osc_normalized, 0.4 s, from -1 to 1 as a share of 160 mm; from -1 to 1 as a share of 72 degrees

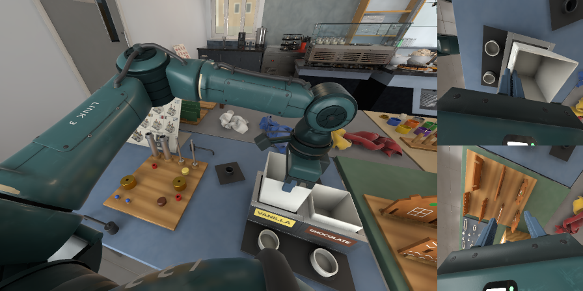R 454 -515 383, 0 0 -100, 84 55 0, 59. L 373 -69 214, 3 -1 -100, 100 -5 3, 2. Base. Camera 111 26 519, 74 24 -63, 30 -95 0

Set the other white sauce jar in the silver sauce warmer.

[0.000, 0.000, 0.000, 0.000, 0.000, 0.000, -0.06, 0.002, 0.001, -0.288, 0.000, 0.000, 0.000, 0.99, 0.000, 0.000, 0.000]
